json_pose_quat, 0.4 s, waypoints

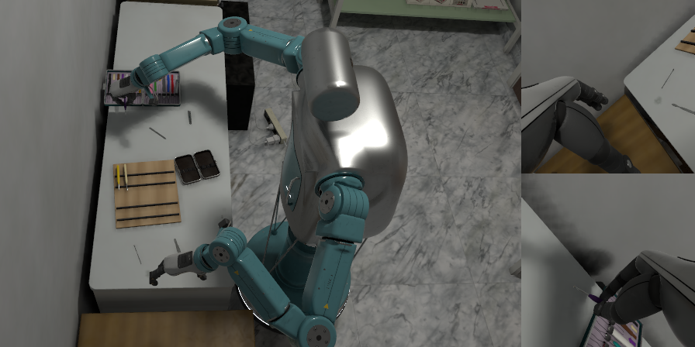R 638 -338 235, -3 -24 -97, 100 -5 -2, 0, tips 15 38 125, 16 57 125, 6 44 72. L 465 322 334, 0 0 -100, -100 0 0, 96, tips 15 12 123, 21 -106 124, 4 -106 125. Base. Camera 471 874 1598, -15 -56 -82, -99 9 13
{"right": {"position": [0.638, -0.338, 0.235], "rotation": [0.079, 0.719, 0.684, -0.094], "gripper": 0.000, "thumb": [0.015, 0.038, 0.125], "index": [0.016, 0.057, 0.125], "middle": [0.006, 0.044, 0.072]}, "left": {"position": [0.465, 0.322, 0.334], "rotation": [0.001, -0.707, 0.707, -0.001], "gripper": 0.096, "thumb": [0.015, 0.012, 0.123], "index": [0.021, -0.106, 0.124], "middle": [0.004, -0.106, 0.125]}, "base": [0.000, 0.000, 0.000]}

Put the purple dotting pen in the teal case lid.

{"right": {"position": [0.652, -0.439, 0.234], "rotation": [0.130, 0.730, 0.655, -0.148], "thumb": [0.015, 0.041, 0.125], "index": [0.016, 0.054, 0.125]}}
